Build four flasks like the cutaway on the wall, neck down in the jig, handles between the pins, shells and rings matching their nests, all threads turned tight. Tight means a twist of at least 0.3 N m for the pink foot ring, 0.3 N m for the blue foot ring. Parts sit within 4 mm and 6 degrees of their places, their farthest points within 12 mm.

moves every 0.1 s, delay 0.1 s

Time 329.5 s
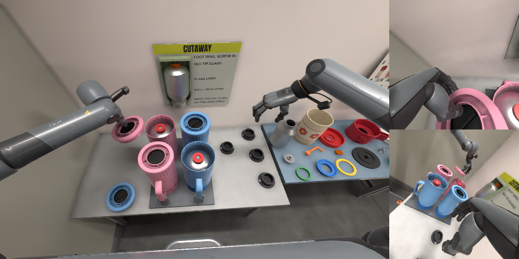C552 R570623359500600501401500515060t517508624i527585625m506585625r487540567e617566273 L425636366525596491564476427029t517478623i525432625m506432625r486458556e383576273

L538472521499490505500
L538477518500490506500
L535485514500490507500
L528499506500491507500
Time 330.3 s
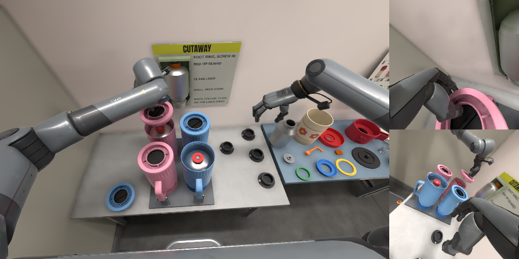C552 R570623359500600501401500515060t517508624i527585625m506585625r487540567e617566273 L450628376509600496585491448029t517478623i525432625m506432625r486458556e407579295

L500514493502495506500
L500507496
hold
hold
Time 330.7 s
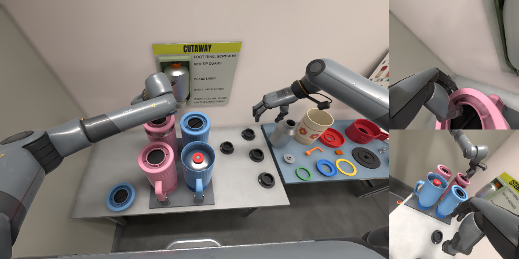C552 R570623359500600501401500515060t517508624i527585625m506585625r487540567e617566273 L450634373500600499589499454029t517478623i525432625m506432625r486458556e409582296

hold
hold
L498502501503500505500
L496504502506500510500
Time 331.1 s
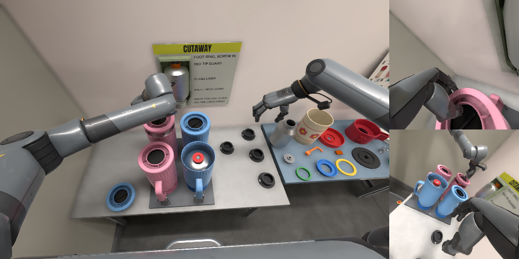C552 R570623359500600501401500515060t517508624i527585625m506585625r487540567e617566273 L450635373500600500589500454029t517478623i525432625m506432625r486458556e409582296

L498505501505500509500
L501505499503500505500
L503504498501500502500
L504502497
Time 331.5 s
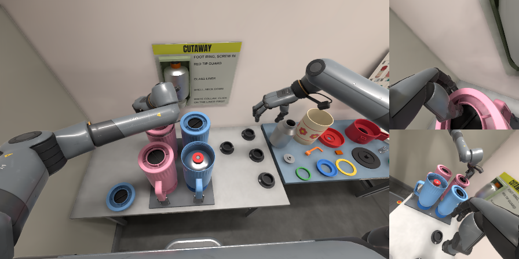C552 R570623359500600501401500515060t517508624i527585625m506585625r487540567e617566273 L449637373489599506588513455029t517478623i525432625m506432625r486458556e411583296

L505500497
L504501498499500499500
L501504500497500495500
L497508501496500492500
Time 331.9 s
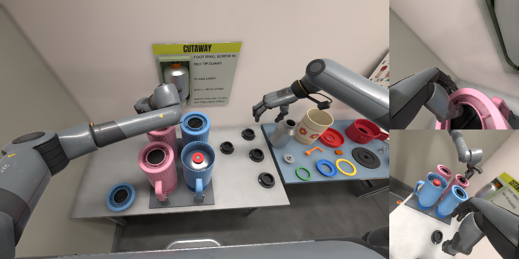C552 R570623359500600501401500515060t517508624i527585625m506585625r487540567e617566273 L450638372490599505588511455029t517478623i525432625m506432625r486458556e412583296

L495509501496500492500
L496508502497500493500
L498504501
L499501500
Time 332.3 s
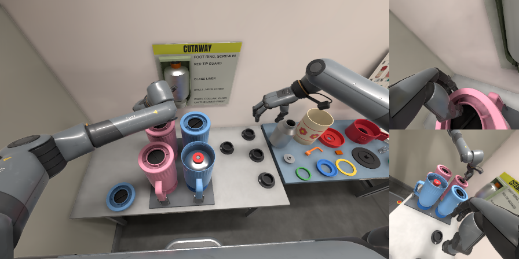C552 R570623359500600501401500515060t517508624i527585625m506585625r487540567e617566273 L449641373500600500589499454029t517478623i525432625m506432625r486458556e411584295

hold
hold
hold
L500502500t502484497i499509498m500508497
L500503500t501494499i500503499m500503499
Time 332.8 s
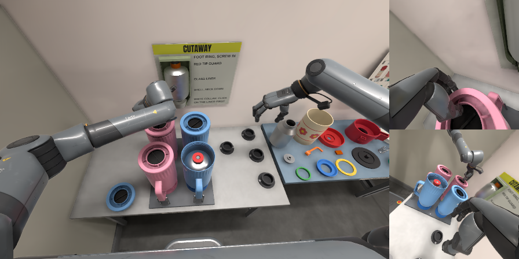C552 R570623359500600501401500515060t517508624i527585625m506585625r487540567e617566273 L449641373500600500589499454029t517478623i525432625m506432625r486458556e410584294

Lt500501500i500499500m500499500
L500498500t500501500m500498500
L500490500t500502500i500498500m500498500
L502483499t500502500i500498500m500498500e497492503
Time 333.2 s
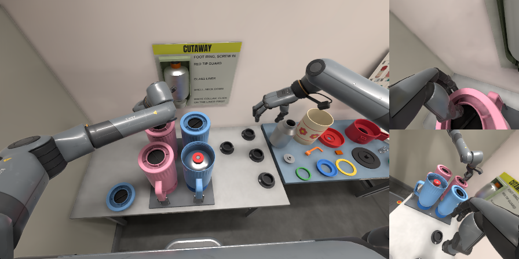C552 R570623359500600501401500515060t517508624i527585625m506585625r487540567e617566273 L449642373501600499589499454033t517480624i526430625m506430625r486458556e410585294

L511485494t500505500i501493500m500494500r500501502
L520493490i501493500m500493500r500501505
L516498492t500503500r500502507
Lr500502506
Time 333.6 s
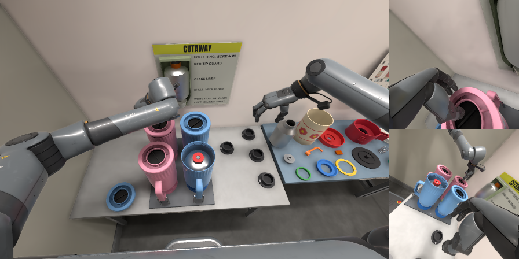C552 R570623359500600501401500515060t517508624i527585625m506585625r487540567e617566273 L454637371501600500589499454042t517483624i526424625m506425625r487459558e411583296

Lr500501505
hold
Lr500499502
hold
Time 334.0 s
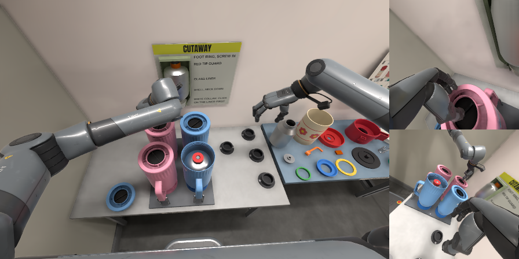C552 R570623359500600501401500515060t517508624i527585625m506585625r487540567e617566273 L455637370500600500589499454046t517484624i526422625m506422625r487460565e412584296

Lr500500501
hold
hold
L500500500e506515494
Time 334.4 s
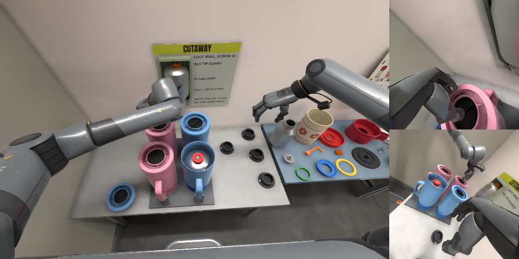C552 R570623359500600501401500515060t517508624i527585625m506585625r487540567e617566273 L455637370500600500589499454046t517485624i526422625m506422625r487460566e411584296

Le514530487
Le519535484
L500501499e522533484
Le525531484
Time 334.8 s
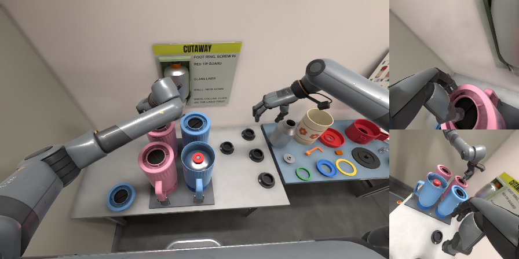C552 R570623359500600501401500515060t517508624i527585625m506585625r487540567e617566273 L455636370501600500589499454046t517485624i526422625m506422625r487460567e417594291

L500501499e528527484
Le531524485
Le533520485
L500501499500500501500e529515488
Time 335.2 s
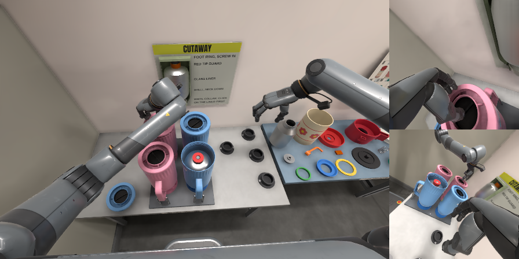C552 R570623359500600501401500515060t517508624i527585625m506585625r487540567e617566273 L455637370501600500589499454046t517485624i526422625m506422625r487460567e428606284

Le516508493
hold
hold
L501500499
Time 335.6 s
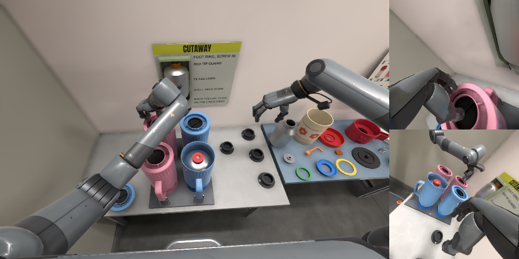C552 R570623359500600501401500515060t517508624i527585625m506585625r487540567e617566273 L455637370501600500589499454046t517485624i526422625m506422625r487460567e436610281

L507500496t500506500i501494500m500494500
L514499494t500511500i501489500m500489500
L515499494t500513500i501488500m500487500
L512501495t500509500
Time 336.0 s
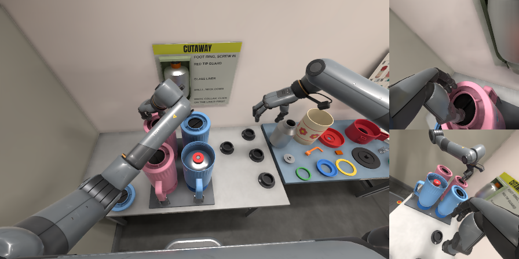C552 R570623359500600501401500515060t517508624i527585625m506585625r487540567e617566273 L458637369500600500589500455055t517489624i527417625m506417625r487460567e438610281

L506508497
L501514499499504500500
L499511500500522500500
L499509499499542500500
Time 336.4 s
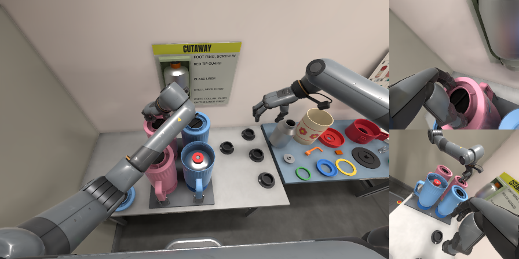C552 R570623359500600501401500515060t517508624i527585625m506585625r487540567e617566273 L461638368501600500588499453074t516500623i528410625m506408625r487460567e439611280

L498509498499553501500t500496501i500499500e450505476
L498509499500555501500e448498478
L498509500500555501500t500495500i500498499e451492482
L498509500501554501500t500497501m500501500e455487487
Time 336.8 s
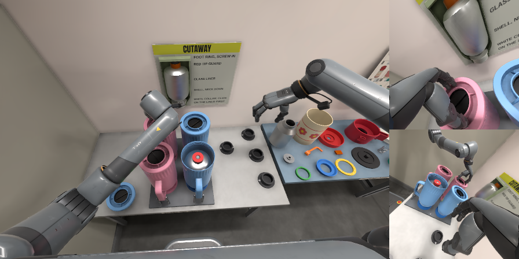C552 R570623359500600501401499515060t517508624i527585625m506585625r487540567e617566274 L461639368501600499536498407074t517501624i527410625m506409625r487460567e421612273

L498509499501554500500t501492501i500502500m500503500r500500499
L498509500501554500500t501486501i500505501m500506500r500500497
L497509500501554499500t501487501i500504501
L497509501501554499500t500498500i500497500m500497500r500500501
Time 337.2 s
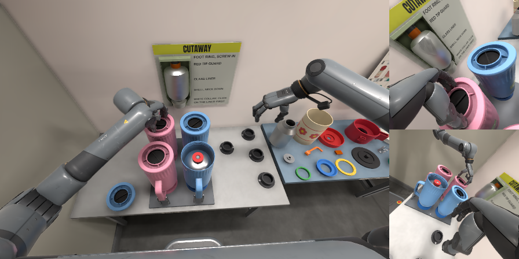C552 R570623359500600501401499515060t517508624i527585625m506585625r487540567e617566274 L461639367500600497457497410072t517500624i527412625m506411625r487460566e403603273

L497509502502555498500
L498509502501555498500t500498500i500495499e510482528
L499508501501554498500
L500508501500554497500
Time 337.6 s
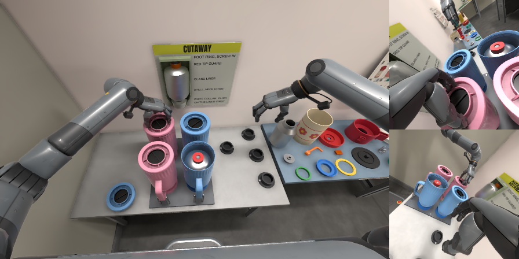C552 R570623359500600501401500515060t517508624i527585625m506585625r487540567e617566274 L461640367498600498405497469074t517501623i527411625m506410625r487460566e401591284

L499508501500555497500t500495501
L500507501499551497500t500495500i500497500
L501500501499532497500t500494500m500498499
L501493501499508497500
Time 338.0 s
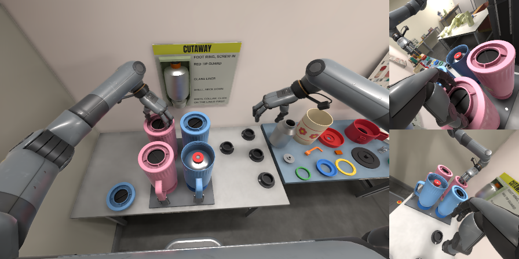C552 R570623359500600501401500515060t517508624i527585625m506585625r487540567e617566274 L460640368498600500411498545074t517500623i528410625m506410625r487460566e416582300

L499492500500480498500i500501500m500499500
L498495498500458499500t500501500i500501500m500500501
R498498498 L497498497500448499500
L498499498501446499500t500503500m500501500
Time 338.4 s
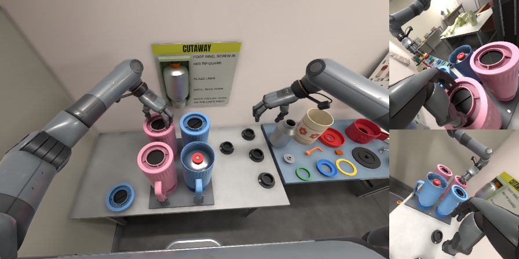C552 R570623359500600500401500515060t517508624i527585625m506585625r487540567e617566273 L461638367499600499403499525071t517495623i528408625m506408625r487460566e410585294

L500500500501445499500
L503500500500446499500
R501501500 L503499500500446500500
L502499499501446500500
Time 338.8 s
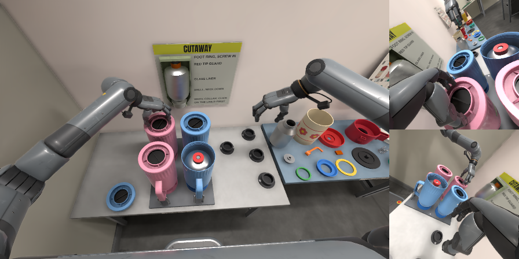C552 R570623359500600501401500515060t517508624i527585625m506585625r487540567e617566273 L460638367500600498415499447072t517498623i528408625m506409625r487460566e398593278

L502499499502446500500
L502500500501446500500
L502500501501446500500
L501500501501446501500
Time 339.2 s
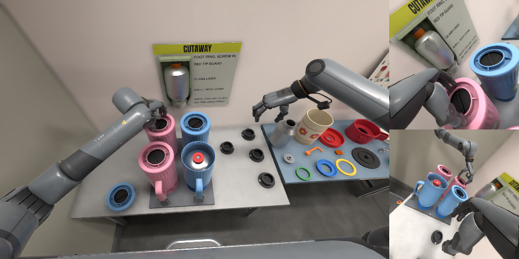C552 R570623359500600501401500515060t517508624i527585625m506585625r487540567e617566274 L461638367501600498480498402073t517498623i528408625m506409625r487460566e404604272

L501500501500445501500
L501501500500449501500
L501507500500468502500
L500513500500492502500e505501502
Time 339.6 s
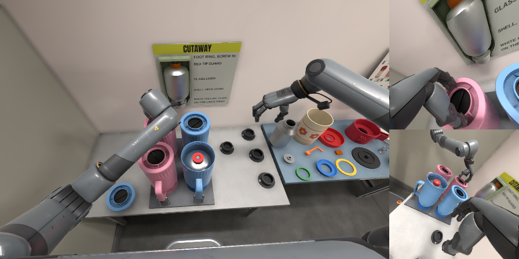C552 R570623359500600501401500515060t517508624i527585625m506585625r487540567e617566273 L461638367502600499556498417073t517498623i528408625m506409625r487460566e422610275

L499510500500521501500e478498492
L498509498500543500500e460495483
L497509499500552500500t500497501e455489482
L497509499500554501500t500496501e456483487
